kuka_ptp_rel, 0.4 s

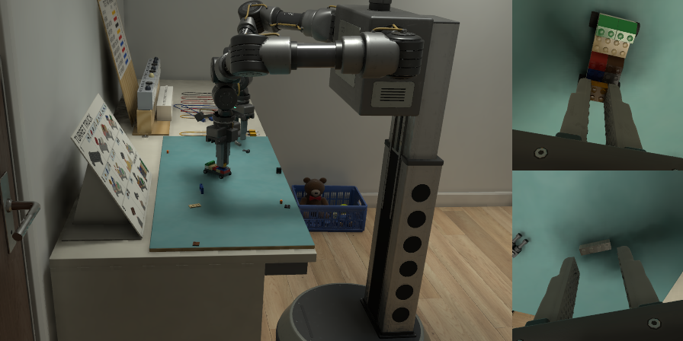R joints 94 45 -123 120 -62 -13 -50, 414 -313 50, 0 0 -100, 52 -86 0, 38. L joints 89 -3 -110 84 -70 1 -47, 493 -3 63, 0 0 -100, -69 -72 0, 15. Torso joints 761. Base. Camera 610 1609 668, -13 -92 -36, -99 12 4

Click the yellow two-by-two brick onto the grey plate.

R: PTP_REL {A1 -0.01, A2 0.04, A3 0.00, A4 -0.03, A5 0.02, A6 0.01, A7 -0.07}
L: PTP_REL {A1 -0.19, A2 -0.30, A3 -0.11, A4 -0.41, A5 0.09, A6 -0.04, A7 -0.08}
L: GRIP(0.0)
